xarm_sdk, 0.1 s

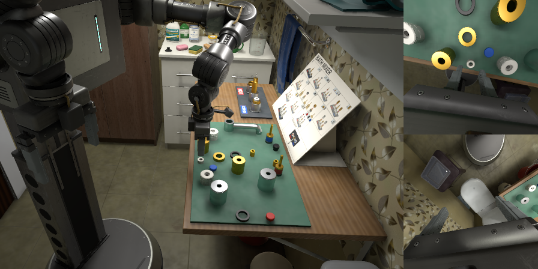R 350 -260 1210, 0 0 -100, 0 100 0, 110. L 410 180 950, 0 0 -100, 43 -90 0, 38. Base. Camera 740 -531 1561, -34 74 -58, 90 44 4
right.set_servo_cartesian([350.5, -260.1, 1209.9, 180.0, 0.0, 180.0])
right.set_gripper_position(850)
left.set_servo_cartesian([409.6, 179.9, 949.8, 180.0, 0.3, 25.6])
left.set_gripper_position(291)
base.move(0.0, 0.0, 0.0)

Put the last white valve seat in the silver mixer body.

left.set_servo_cartesian([410.4, 180.7, 942.7, 180.0, 0.3, 25.6])
